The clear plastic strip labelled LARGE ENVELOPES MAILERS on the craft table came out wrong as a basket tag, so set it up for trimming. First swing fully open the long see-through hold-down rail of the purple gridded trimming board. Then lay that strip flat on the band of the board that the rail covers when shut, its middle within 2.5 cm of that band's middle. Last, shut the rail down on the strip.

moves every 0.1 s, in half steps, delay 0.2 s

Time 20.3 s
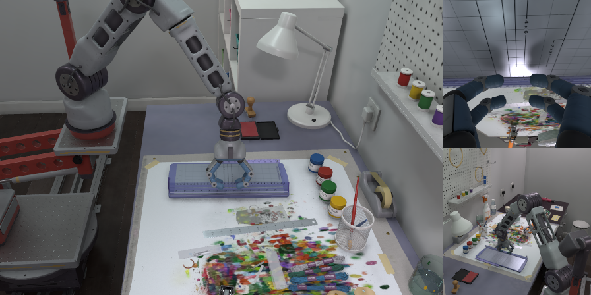C537 R510707469501593464600500503036t518474631i518526631m482526630r482474631e451580520

R501500487
R500500493
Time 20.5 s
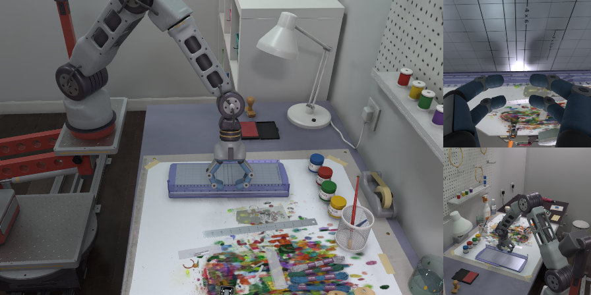C537 R510706467501593464600500503036t518474630i518526631m482526630r482474631e451580519

R500500497t500500501
hold
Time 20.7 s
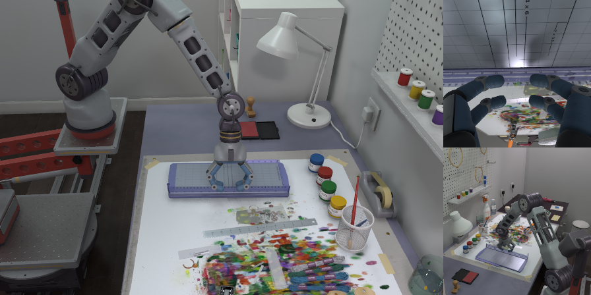C537 R510706466501593464600500503035t518475630i518526631m482526630r482474631e451580519

hold
R501490502
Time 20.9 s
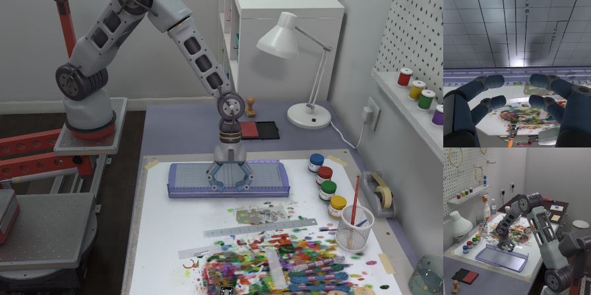C537 R510706466501593464600500503035t518475631i518526630m482526630r482474631e451580519

R501476504t500499500
R500460503500502497500
R496452498502504493500
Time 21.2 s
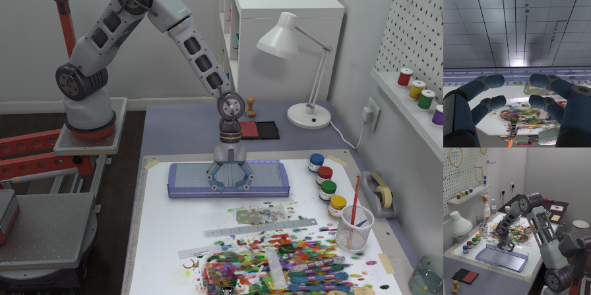C537 R510706466501593464600500503035t518475631i518526630m482526630r482474631e451580519

R490460483508510477500
R483474470515516459500
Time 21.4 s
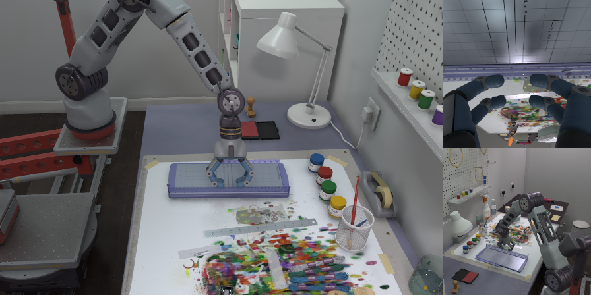C537 R510701466502593464600499502036t518474631i518526630m482526630r482474631e447577520

R477488455517526453500
R474492447518534457500
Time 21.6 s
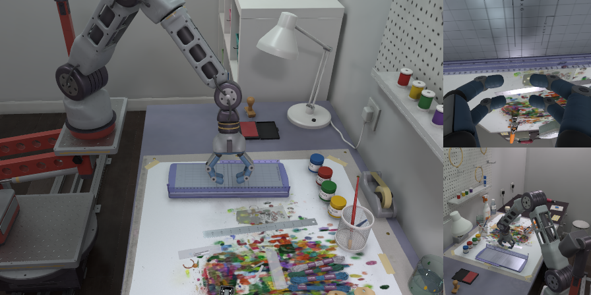C537 R509697464510594467599489498036t518474631i518526630m482526630r482474631e442574519

R474498440517540465500
R473498436514546472500
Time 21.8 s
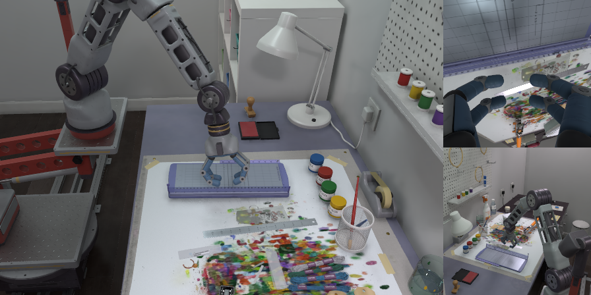C537 R508696461520593470597477490036t518474631i518526630m482526630r482474631e439572518

R472502434515550479500
R472500434514550485500
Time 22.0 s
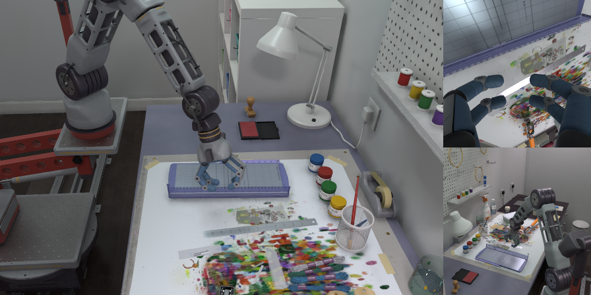C537 R505695455528592472591466476036t518474631i518526630m482526630r482474631e435572514

R473502433513550488500
R474504434515552489500
